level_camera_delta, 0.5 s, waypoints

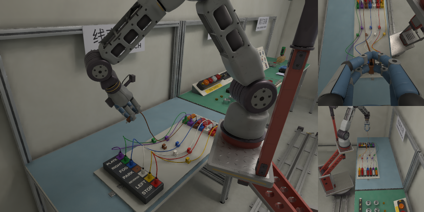R -92 390 722, 36 85 38, 73 -1 -68, 0, tips 19 -3 145, 18 6 147, -18 12 145, -18 -11 145. Base. Camera 1527, 1 44 90, 100 -3 0

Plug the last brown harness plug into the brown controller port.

R511503492499501500501t500540465i500446440m500448452r500552451 B500500500
